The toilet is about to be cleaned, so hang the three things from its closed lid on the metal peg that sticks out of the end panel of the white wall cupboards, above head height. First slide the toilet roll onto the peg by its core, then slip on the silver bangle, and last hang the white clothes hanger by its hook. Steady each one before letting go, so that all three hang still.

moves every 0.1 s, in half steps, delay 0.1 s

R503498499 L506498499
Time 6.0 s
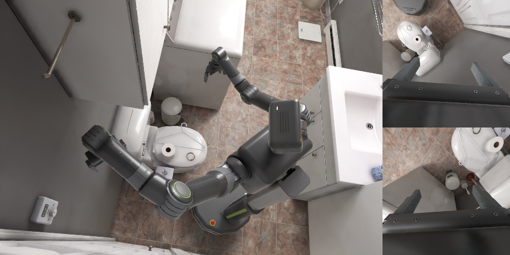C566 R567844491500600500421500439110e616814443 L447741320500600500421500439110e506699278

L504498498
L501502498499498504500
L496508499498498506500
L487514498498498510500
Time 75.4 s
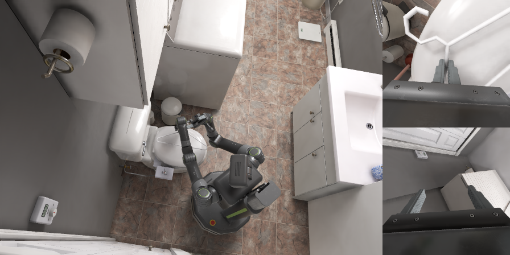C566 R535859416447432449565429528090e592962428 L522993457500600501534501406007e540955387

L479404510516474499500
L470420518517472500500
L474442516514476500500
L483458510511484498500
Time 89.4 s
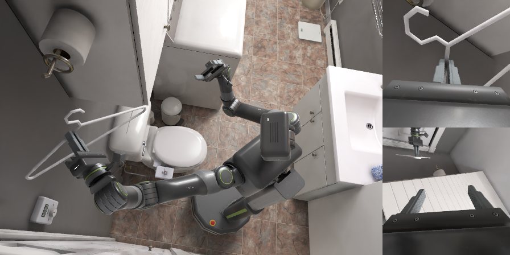C566 R535724416447432449565429528090e592827429 L430676321439500580537589528007e480745289

R506462499e499462497 L504460501e498466499
R504460498e498460499 L506458499e499462502
R504460498e498460499 L506458499e499462502
R506458499e498458499 L506456499e499460502
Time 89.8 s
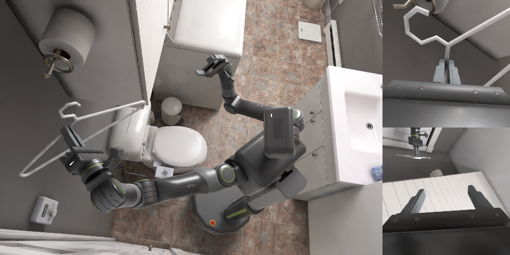C566 R535714416447432449565429528090e592816429 L430666321439500580537589528007e480734289

R506458499e498458499 L506456499e499460502
R506458499e497458501 L506458499e499462502
R506460499e497458501 L506458499e499462502
R506462499e499460497 L506462499e498466496
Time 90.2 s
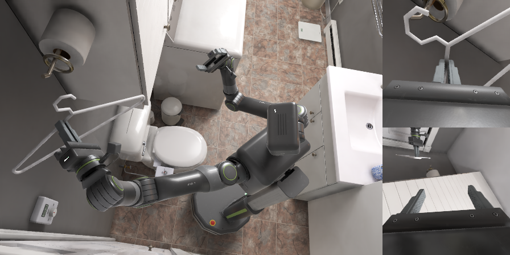C566 R535706416447432449565429528090e592809429 L430658321439500580537589528007e480728289

R506468499e500466493 L506468499e497476486
R504478498e500474493 L506476499e498482489
R504486498e499484497 L506484499e498488499
hold
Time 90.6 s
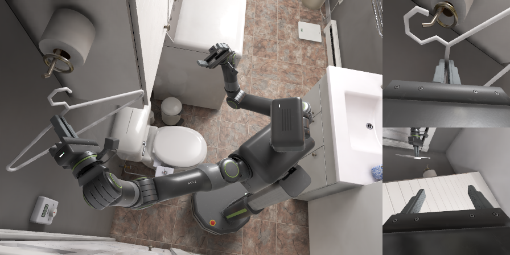C566 R535699416447432449565429528090e592802428 L430652321439500579537589528007e480721286

hold
hold
hold
hold
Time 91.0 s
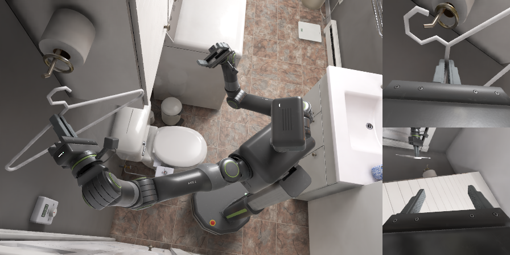C566 R535699416447432449565429528090e592802428 L430651321439500580537589528007e480721286

L494496501
L481494504
L473494511
L471496514502500501500
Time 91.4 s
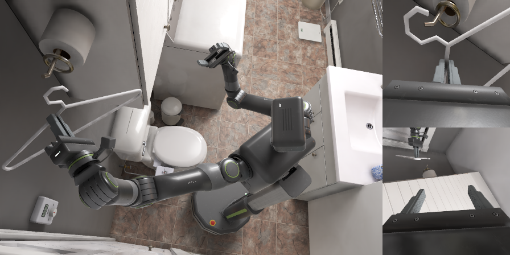C566 R535699415447432449565429528090e592802428 L428651321440500580537589528007e480720288

L474496516
L481496521
R507496497 L493496527
L502496533
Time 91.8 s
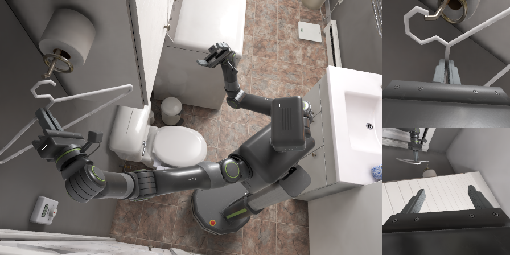C566 R535699416447432449565429528090e592802428 L420651326440499580537588529007e479718294

L508498535
L509502536
L510508534
L510514531
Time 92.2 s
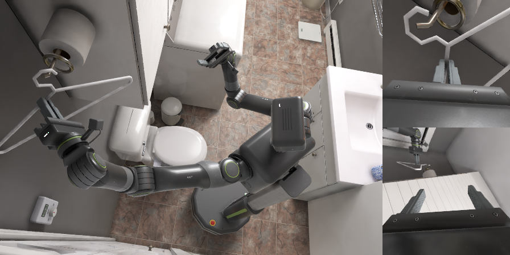C566 R535699416447432449565429528090e592802428 L421651333439499580537589529007e478719297

L510514521
L508514513
L507514507501502503500
L507512505500504500500
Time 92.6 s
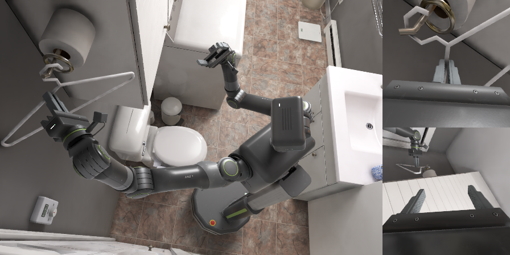C566 R535699416447432449565429528090e592802428 L421655338439499580537588529007e477724295

hold
L509500501499502502500
hold
L507500500
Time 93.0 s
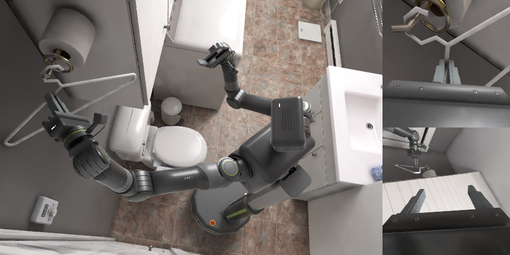C566 R535699416447432449565429528090e592802428 L421656339441499580538588529007e477726294

hold
L507500500499500502526
hold
hold
hold
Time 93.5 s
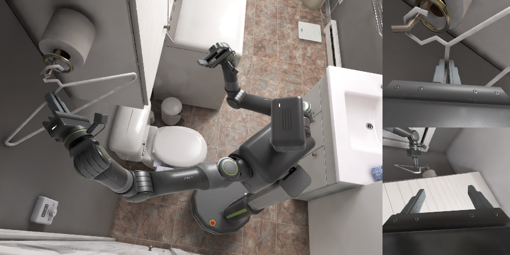C566 R535699416447432449565429528090e592802428 L421656339440499580537588529007e477726293

hold
hold
L507496497
L514496487
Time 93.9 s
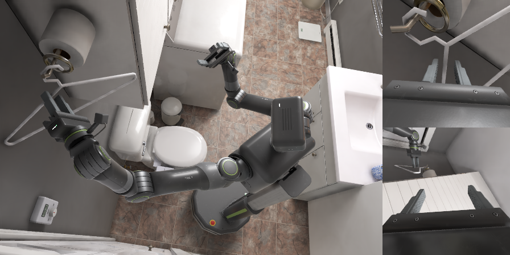C566 R535699416447432449565429528090e592802428 L422657339441499580537588529033e477726293

L520498478499500502540
L529500469498498499540
L531502466495498497540
L532502464493496495540
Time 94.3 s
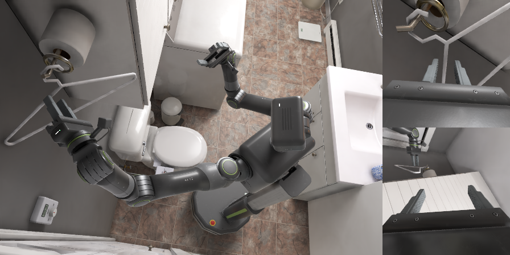C566 R535699416447432449565429528090e592802428 L425657335440500580537589528033e478727289

L533504467493494495540
L532504468493494495537
L533504470492496494500
L536502469493496495500
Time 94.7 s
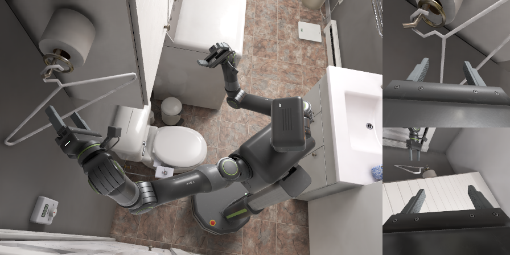C566 R535699416447432449565429528090e592802428 L431658327437507577540588525087e480725283

L537498472495498497500
L541490482
L541484494499502502500
L531482504501506506500
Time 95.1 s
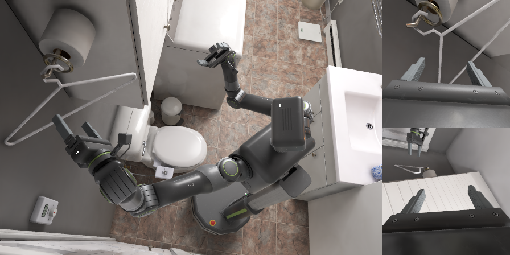C566 R535699416447432449565429528090e592802428 L438658322436510576541588523088e481724282

L523482506504508508500
L513484495507508507500
L505484482507508507500
L503484478507508507500
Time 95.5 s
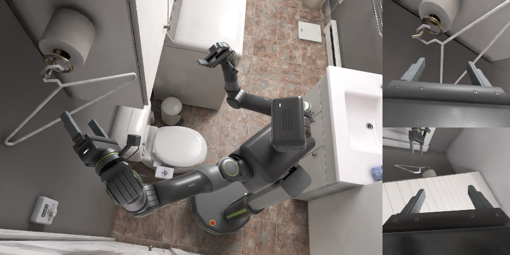C566 R535699416447432449565429528090e592802428 L442655322439505579538590523088e482724280

L504486483508508506500
L506490492
hold
hold
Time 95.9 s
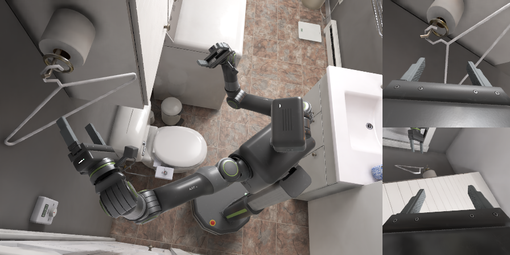C566 R535699415447432449565429528090e592801428 L442652318444499583536590526088e483724277

hold
hold
hold
L506498495
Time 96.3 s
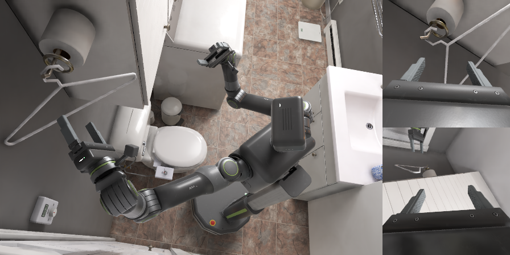C566 R535699416447432449565429528090e592802428 L442652319444499583536590525088e483724277

L506498495
hold
hold
hold
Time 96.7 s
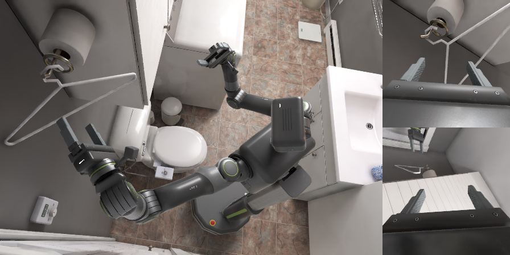C566 R535699415447432449565429528090e592802428 L442652318443499582536590525088e483724277

hold
hold
hold
hold
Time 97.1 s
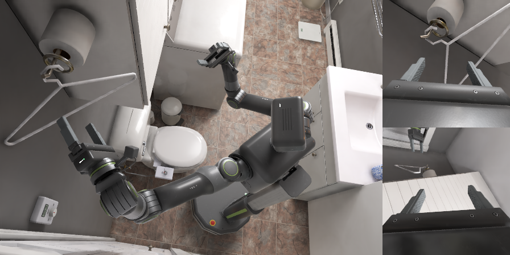C566 R535699416447432449565429528090e592802428 L442652318443499582536590525088e483724277

hold
hold
hold
hold
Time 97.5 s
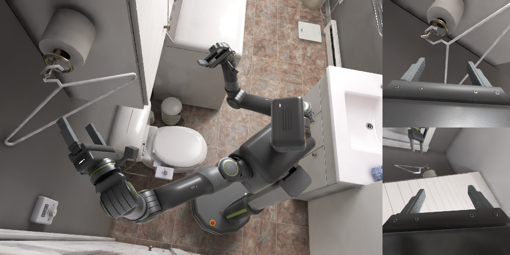C566 R535699416447432449565429528090e592802428 L442652318443499582536590525088e483724277

hold
hold
hold
hold
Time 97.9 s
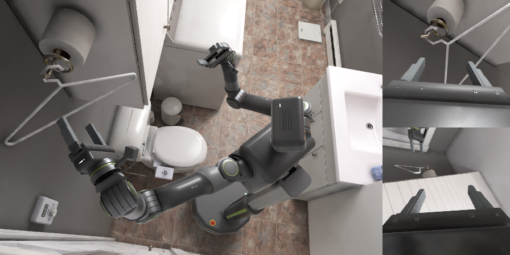C566 R535699416447432449565429528090e592802428 L442652318443499582536590525088e483724277

done
